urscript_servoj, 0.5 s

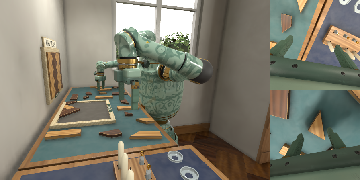R joints 91 98 -82 122 -123 101 44, 369 -465 60, 1 0 -100, -78 -63 -1, 63. L joints 120 73 -86 94 152 -142 78, 482 456 214, -1 0 -100, 0 100 0, 110. Torso joints 211. Base. Camera 685 936 378, -42 -88 -23, -90 43 3
servoj([1.5921, 1.7126, -1.4363, 2.1236, -2.1398, 1.7705, 0.7594]) # right
rq_move(109) # right
servoj([2.1007, 1.2698, -1.4985, 1.6376, 2.6503, -2.4776, 1.3602]) # left
rq_move(0) # left
set_torso([0.211])
set_base([0.000, 0.000, 0.0000])

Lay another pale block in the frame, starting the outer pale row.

servoj([1.5363, 1.6889, -1.5022, 2.1033, -2.1413, 1.6431, 0.8323]) # right
set_base([0.000, 0.000, -0.0003])
